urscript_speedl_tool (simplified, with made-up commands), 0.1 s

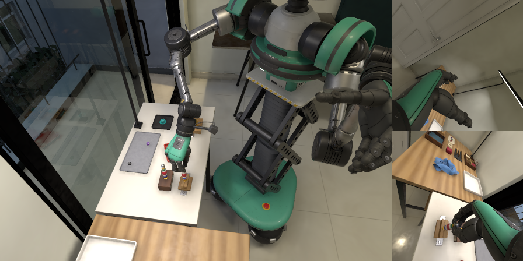R -81 798 577, 3 100 5, -51 6 -86, 4, tips 15 37 124, 23 56 125, 5 55 125, -9 41 58, -22 41 52. L 215 300 283, -93 -6 -36, -32 -31 89, 96, tips 15 12 123, 21 -106 124, 4 -106 125, -13 -107 122, -28 -104 102. Camera 912, -3 72 69, 100 4 0

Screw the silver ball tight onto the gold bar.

right: speedl(in_tool([0.000, 0.000, 0.000, 0.01, 0.14, 2.09]), a=5)
right: rq_move(255)
right: set_thumb([0.000, 0.000, 0.000])
right: set_index([0.000, 0.000, 0.000])
right: set_middle([0.000, 0.000, 0.000])
right: set_ring([0.000, 0.000, 0.000])
right: set_little([0.000, 0.000, 0.000])
left: speedl(in_tool([0.000, 0.000, 0.000, 0.00, 0.00, 0.00]), a=5)
left: rq_move(0)
left: set_thumb([0.000, 0.000, 0.000])
left: set_index([0.000, 0.000, 0.000])
left: set_middle([0.000, 0.000, 0.000])
left: set_ring([0.000, 0.000, 0.000])
left: set_little([0.000, 0.000, 0.000])
